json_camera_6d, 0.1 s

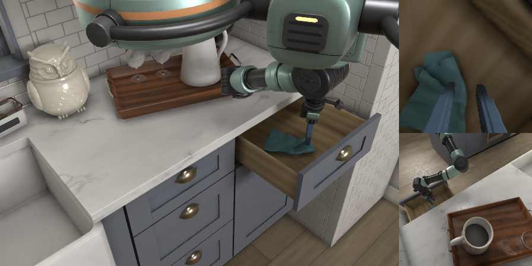R 389 19 1356, 4 78 63, -25 61 -75, 28. Camera 1695, -4 -78 -63
{"arm": {"position": [0.389, 0.019, 1.356], "rotation": [0.967, 0.128, -0.219, -0.250, 0.613, -0.749], "gripper": 0.028}}

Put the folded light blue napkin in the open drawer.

{"arm": {"position": [0.390, 0.020, 1.362], "rotation": [0.977, 0.101, -0.186, -0.208, 0.618, -0.758], "gripper": 0.006}}
